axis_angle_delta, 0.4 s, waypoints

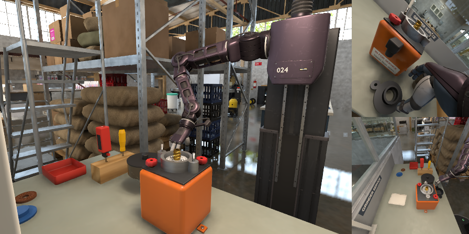R 333 -321 118, 0 0 -100, 100 -1 0, 66, tips 12 0 104, 20 78 105, 5 78 105, -9 34 55, -18 33 50. Base. Camera 900 92 409, -78 -60 -18, -61 79 0

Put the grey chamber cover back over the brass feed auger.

position: 0.0 0.1 -4.6; rotation: -0.49 -0.41 -0.77 0.1; gripper: 6.7; thumb: 0.0 -0.1 0.0; index: 0.0 0.0 0.0; middle: 0.0 0.0 0.0; ring: 0.0 0.0 -0.1; little: 0.0 0.0 0.0
base: 0.0 0.0 0.0
